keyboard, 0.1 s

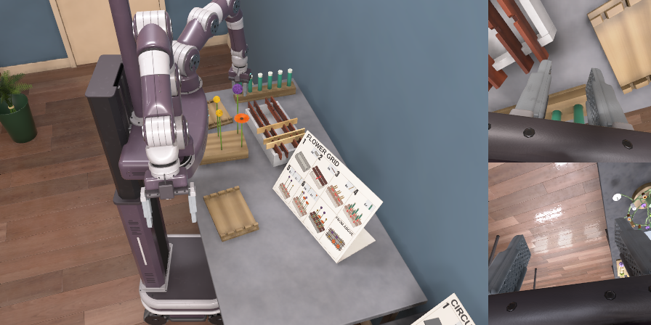R -174 867 643, 5 94 -35, 99 0 14, 94. L -19 1283 1682, 1 100 -1, -96 1 29, 40. Base. Camera 1442, 0 72 69, 100 0 0

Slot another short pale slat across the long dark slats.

L> a17 f2 w1 q4
